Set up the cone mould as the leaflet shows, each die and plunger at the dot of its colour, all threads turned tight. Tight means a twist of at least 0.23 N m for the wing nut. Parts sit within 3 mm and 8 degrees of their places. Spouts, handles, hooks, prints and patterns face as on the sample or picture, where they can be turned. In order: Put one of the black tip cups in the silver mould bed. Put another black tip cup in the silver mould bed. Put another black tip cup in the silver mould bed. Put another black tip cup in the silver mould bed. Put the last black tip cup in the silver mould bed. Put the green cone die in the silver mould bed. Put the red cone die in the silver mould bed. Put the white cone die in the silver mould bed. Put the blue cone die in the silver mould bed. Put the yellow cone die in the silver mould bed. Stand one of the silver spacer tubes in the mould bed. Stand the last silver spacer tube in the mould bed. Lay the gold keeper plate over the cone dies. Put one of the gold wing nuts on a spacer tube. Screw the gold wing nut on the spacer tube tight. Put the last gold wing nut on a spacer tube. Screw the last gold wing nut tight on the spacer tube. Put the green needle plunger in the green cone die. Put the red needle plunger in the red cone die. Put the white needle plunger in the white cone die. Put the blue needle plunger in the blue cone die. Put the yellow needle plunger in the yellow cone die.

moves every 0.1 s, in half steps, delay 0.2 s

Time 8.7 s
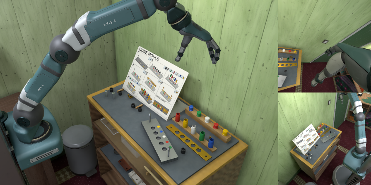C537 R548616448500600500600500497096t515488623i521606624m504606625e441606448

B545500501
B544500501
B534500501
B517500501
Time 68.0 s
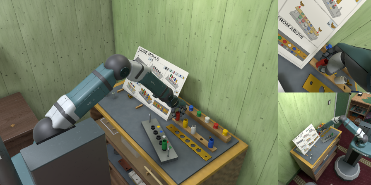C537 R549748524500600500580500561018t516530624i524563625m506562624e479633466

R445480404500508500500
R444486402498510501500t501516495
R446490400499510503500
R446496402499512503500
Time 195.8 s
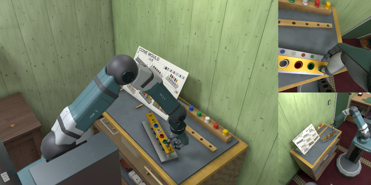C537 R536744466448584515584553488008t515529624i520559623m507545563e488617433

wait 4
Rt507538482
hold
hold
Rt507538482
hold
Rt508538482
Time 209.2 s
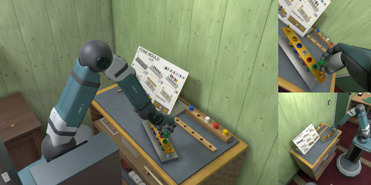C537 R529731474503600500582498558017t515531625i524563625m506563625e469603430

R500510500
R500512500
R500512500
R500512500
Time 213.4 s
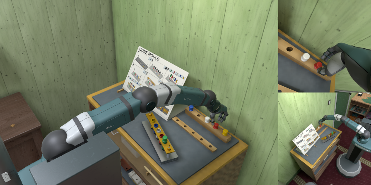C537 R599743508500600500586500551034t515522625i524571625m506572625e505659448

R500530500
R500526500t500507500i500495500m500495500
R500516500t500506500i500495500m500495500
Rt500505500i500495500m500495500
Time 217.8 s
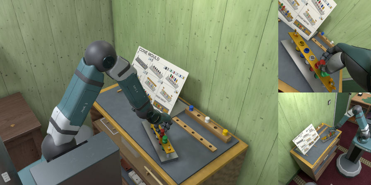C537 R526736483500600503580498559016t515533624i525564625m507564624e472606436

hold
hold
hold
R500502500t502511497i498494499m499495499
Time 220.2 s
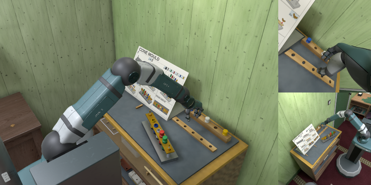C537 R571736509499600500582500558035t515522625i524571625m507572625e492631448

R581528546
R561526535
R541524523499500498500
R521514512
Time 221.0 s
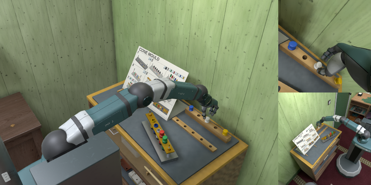C537 R590743520500600500582500558035t515522625i524571625m507572625e501658453

R500526500t500506500i500495500m500496501
R500532500
R500526500t500506500i500494500m500495500
Rt500505500i500494500m500494500
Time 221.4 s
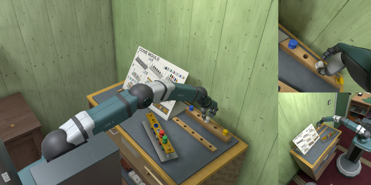C537 R590747520500600500582500558030t515524625i524569626m507570625e501660453

R500504500t500505500i500494500m500494500
Rt500504500i500494500m500495500
Rt500499500i500499500
Rt501508498i499496499m499497499
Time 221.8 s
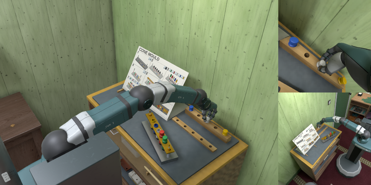C537 R590749520500600500582500558019t515529625i524563626m507563626e502662454

R498498501t502516495i499493497m499494497
R498480501t502521493i498491497m499492496
R498460501t502519494i498491497
R491446497500500500500t502519494i498490497m500491497
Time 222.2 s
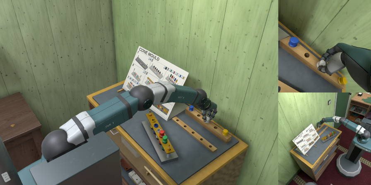C537 R590748520500600500582500558016t515531624i524562626m506562625e501661454

R476448489
R447454479500498500500
R419464469
R405470463500496500500
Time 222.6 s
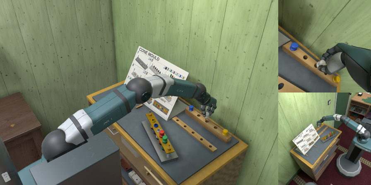C537 R584738518500600500581500558016t515531624i524562626m506562626e498647452

R401474459498496501500
R401478459499496503500
R402482461499496503500
R400484462499494503500
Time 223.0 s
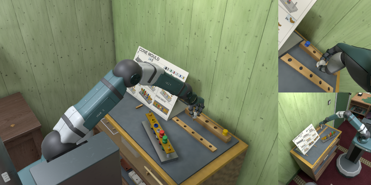C537 R565732510501600500580499560016t515531624i524562626m506562626e488626447

R400484462498494501500
R400486460498494501500
R400488460499494503500
R403492463499494503500
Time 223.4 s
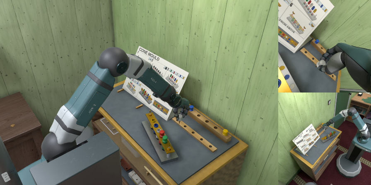C537 R545729501501600500577499563016t515531624i524562626m506562626e477613442

R408496466499494503500
R427504473500494500500
R450510482500496500500
R477510493
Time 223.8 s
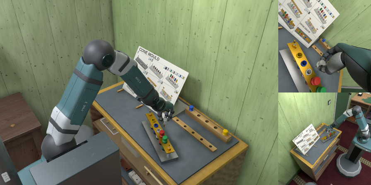C537 R526728494501600500574500567016t515531624i524562626m506562626e468605437

hold
R498500501
hold
hold
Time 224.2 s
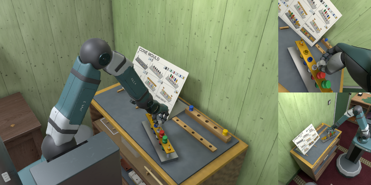C537 R523730493500600500574500567016t515531624i524562626m506562626e467604437

R500504500
R500508500501498497500
R499510498
R497512499
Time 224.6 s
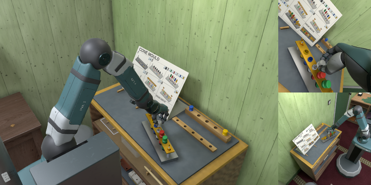C537 R523730493501600500574499568016t515531624i524562626m506562626e468605437

R500512500t501518494m500491496
R500512500
R500512500
R500512500
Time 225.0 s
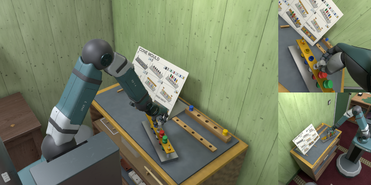C537 R523732493501600500573499568016t515531624i524562626m507562626e468606438

R500510500
R500510500
R500512500
R500512500
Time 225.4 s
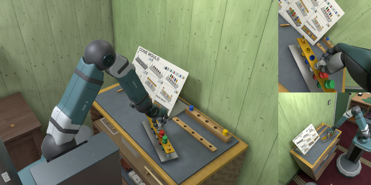C537 R523735493501600500574499568016t515531624i524562626m507562626e470607439

R500512500
R500508500
R500504500
hold
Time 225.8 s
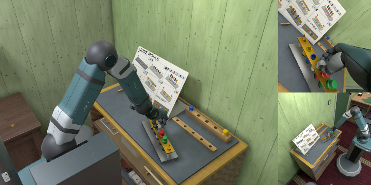C537 R523737493501600500574499568016t515531624i524562626m507562626e471609441

hold
R500502500t501513496i499493498m499494497
R500504500t500504499i500498499m500498499
Rt500499500i500501500m500501500
Rt500497500i500504500m500503500
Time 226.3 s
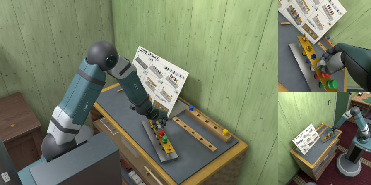C537 R523738493501600501574499568017t515530624i524562626m506562625e472609441

Rt500495500i500506500m500506500
R500500500t500492500i500510500m500510500
R500488500t501494500i500506500m500507500
R503476503
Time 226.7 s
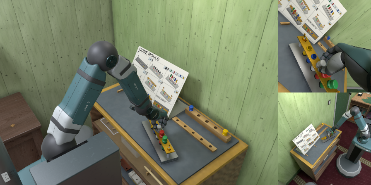C537 R523738493501600500574499568029t514525624i524568626m507568625e472609441

R521468521
R541466544
R563478566
R574494577
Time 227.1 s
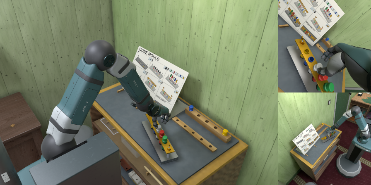C537 R527732497501600501573499568035t515522624i524572626m507572625e471608440

R580508582500498500500m500499500
R581512584
R579514584
R579518584t500501500
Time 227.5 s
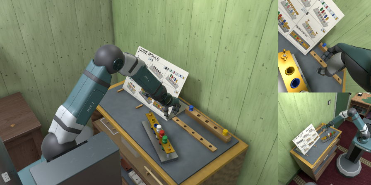C537 R543733513500600500573500569035t515521624i524572626m507572625e478618448

R580522582500500500500
R580524582
R579526580
R574530577501498497500
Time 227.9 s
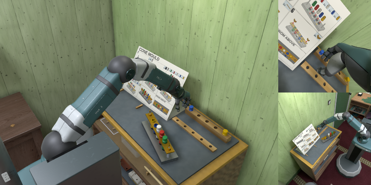C537 R559737531499600499573501569034t515522624i524572626m507571625e487636457

R558532559
R538528541
R519516519
R506506506
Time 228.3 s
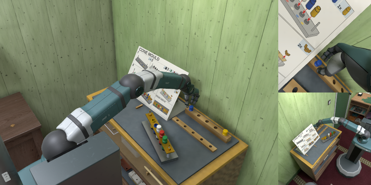C537 R571743543500600499572501569034t515522624i524572626m507571625e493659463

hold
hold
R500512500
R500524500t500505500i500494500m500495500
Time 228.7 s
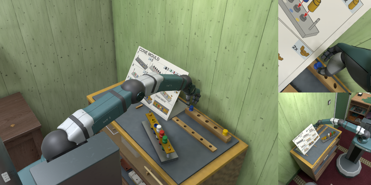C537 R572743544500600500572500569034t515522624i524572626m507571625e493661464

R499530498
R499528498i500494500m500495500
R500516500t500504500i499494500m500495500
Rt499504500i499494500m500495500
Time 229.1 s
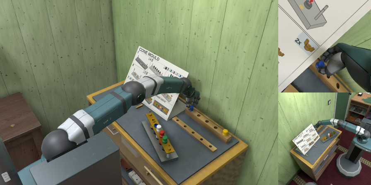C537 R572749544500600500572500569025t516527624i524566626m507566625e494665464

Rt499504500i500494500m500495500
Rt500499500i500499500m500497500
Rt501507498i500496498m500497498
R500496500t502514496i499493497m499494497
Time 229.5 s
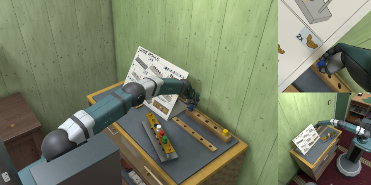C537 R572749544500600500572500569019t515528625i524561626m507562626e494665464

R499478498t502517495i499492497m499494497
R497456497
R486444490i498492498m500493498
R473444479m500493497
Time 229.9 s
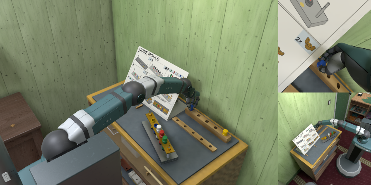C537 R572745544500600500572500569016t515530624i524561625m506562625e493662464

R448452460
R427462441t502517495i498491497m500492497
R413470431498498501500m500492497
R411474429t502518495i498490497
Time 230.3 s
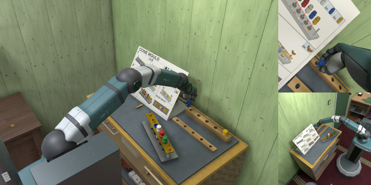C537 R562735536501600501572499570016t515530624i524561626m506561625e488640459

R411478429499498503500
R411480429
R409482430499498503500
R411484429
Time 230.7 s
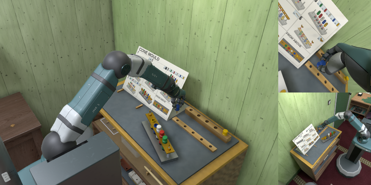C537 R544731521501600501571499570016t515530624i524561626m506562625e479620451

R411490429498496501500
R417494434
R433502447
R453510464499498503500
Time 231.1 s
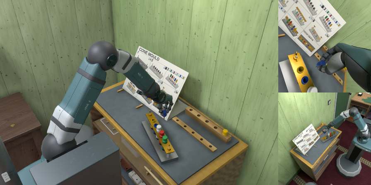C537 R526728507501600501570499572016t515530624i524561626m506562625e469608443

R476510482
hold
hold
hold
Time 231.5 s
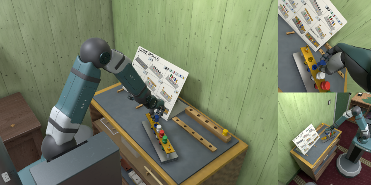C537 R520729502500600500569500572016t515530624i524561626m506562625e466606441

R501502502501502502500
R500506500504504501500
R500508500504504501500
R500510500
R500512500
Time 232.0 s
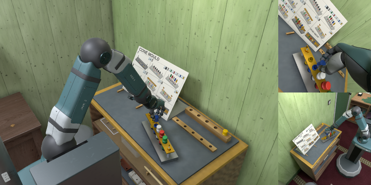C537 R520730502500600501570499571016t515530624i524561626m506562625e467606441

R500514500
R500512500
R500510500
R500512500
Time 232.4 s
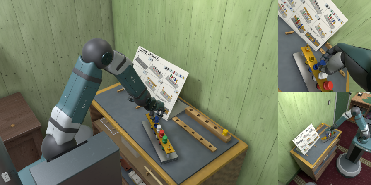C537 R520733502499600502571499571016t515530624i524561626m506562625e468608442

R500512500
R500512500
R500512500
R500512500
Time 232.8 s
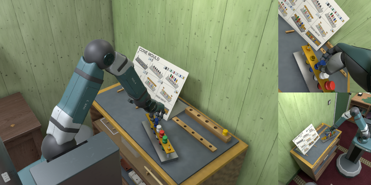C537 R520735502499600502571499571016t515530624i524561626m506562625e469609444

R500510500
R499506498
hold
hold
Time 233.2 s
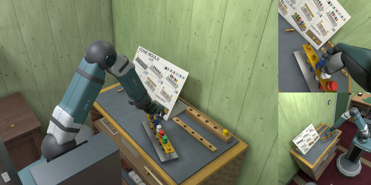C537 R520737502499600502571499571016t515530624i524561626m506562625e470610445

R500500500
Rt501513496i499492497m500494497
R500502500t500505499i500497499m500498499
R500504500t500499500i500501500m500501500
Rt500497500i499504500m500503500
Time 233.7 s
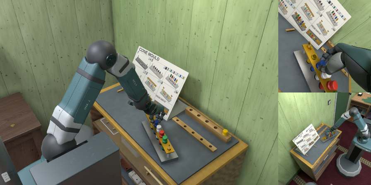C537 R520738502499600502571499571016t515530624i524561626m506562625e470610445

Rt500495500i500505500m500505500
Rt500492500i500511500m500509500
R500498500t500495500i500508500
R500490500t500498500i500505500m500504500
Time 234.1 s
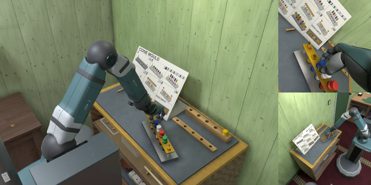C537 R520738502499600502571499571025t515526624i524565626m506566625e471611445

R504480501
R525470499500504500500
R549466495500508500500
R580474494500512500500
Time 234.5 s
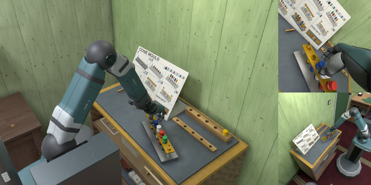C537 R521735502500600502571499570035t515522624i524572626m506572625e470609443

R600488492500514500500
R610500491500516500500
R610506489500514500500
R610508489499512498500
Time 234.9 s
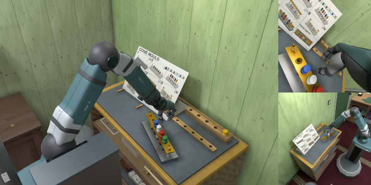C537 R537731501499600502577499564034t515522624i524572626m506572625e476612442

R610510489499512498500
R610512489499512498500
R610512489499512498500
R610514489499510498500
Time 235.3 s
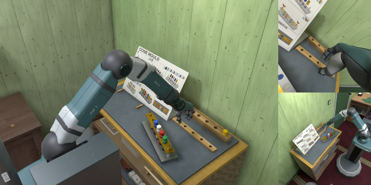C537 R560733500499600501583500556034t515522624i524572626m506572625e487622443

R608516489499510498500
R608518489499510498500
R608520491499508498500
R604522491499508498500
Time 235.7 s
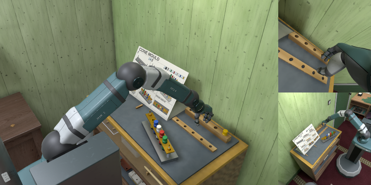C537 R582736498499600500587500550034t515522624i524572626m506572625e498636443

R598526491499508498500
R575526493
R553524496499504498500
R527512498
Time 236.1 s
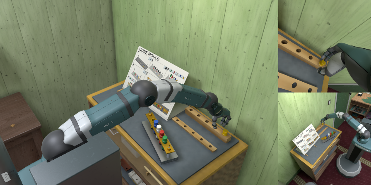C537 R603741496499600500589501545034t515522624i524572626m506572625e507657443

hold
R500500500
hold
R500504500
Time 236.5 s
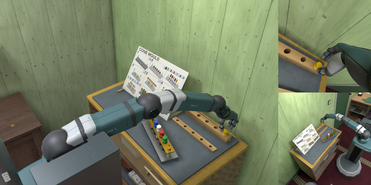C537 R608743496500600500590500544034t515522624i524572626m506572625e508663443

R500512500
R500522500t500506500i500493500m500495500
R500528500
R500526500t500506500i500493500m500495500
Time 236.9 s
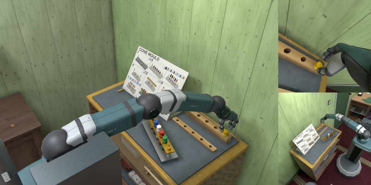C537 R608745496500600500590500544034t515522624i524572626m506571625e509665443

R500516500t500505500i500493500m500495500
Rt500505500i500493500m500495500
Rt500499500i500498499m500495500
R498500501500500500500m500495500
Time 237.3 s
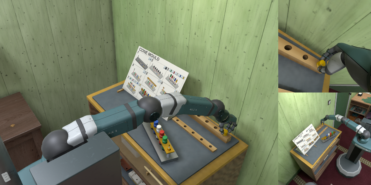C537 R608749496500600500590500544020t515529625i524563626m506565625e509667443

Rt501505499i499495499m500499499
R498498501t501513497i499492499m500497498
R499478498t502517496i498490498m500496498
R497458499m500495498
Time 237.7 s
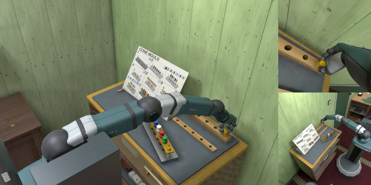C537 R608749496500600500590500544018t515528625i524561626m506562625e509667443

R482444502500498500500m499494498
R461448508500496500500i498490497
R431456513500494500500
R405466517500492500500
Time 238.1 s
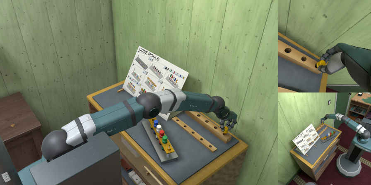C537 R605741496500600500589500545016t515530625i524561626m506562625e506655443

R388472518500490500500t502517494i498489496m500494497
R384478519499488503500t502519494m500493497
R385482521499488503500t502520494i498488496
R386484523499486503500
